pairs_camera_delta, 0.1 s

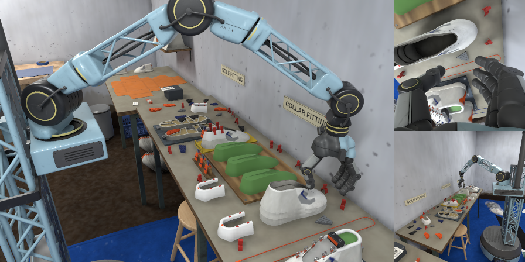R 398 161 935, 1 90 44, 100 -1 -1, 65, tips 0 -45 176, 30 43 178, 0 43 178, -30 43 178. Base. Camera 717, -3 -90 -44

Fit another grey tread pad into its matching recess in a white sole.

position x=+11 y=+59 z=+13 rotation rx=+0.1 ry=+4.3 rz=+1.3 grip=+1 thumb thumb_x=+0 thumb_y=-1 thumb_z=+0 index index_x=+0 index_y=+1 index_z=+0 middle middle_x=+0 middle_y=+0 middle_z=+0 ring ring_x=+0 ring_y=+0 ring_z=+0
